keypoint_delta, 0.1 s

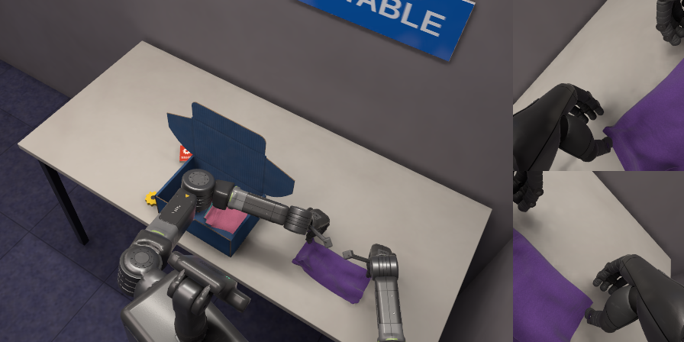R 419 1445 696, -1 100 -3, 35 3 94, 37, tips 15 21 124, 21 73 126, 4 73 125, -13 73 122, -27 75 110. L 251 1440 803, -1 100 -2, -69 -2 -72, 37, tips 15 -21 124, 21 -73 125, 4 -73 125, -13 -73 121, -28 -76 109. Base. Camera 2297, 3 81 59, 100 -4 0

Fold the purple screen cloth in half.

R501480498498500498502499506t500499500i500501500m500501500r500501500l500501500 L500486499496501499505500503t500503500i500499500m500499500r500497500l500499500 B500500500
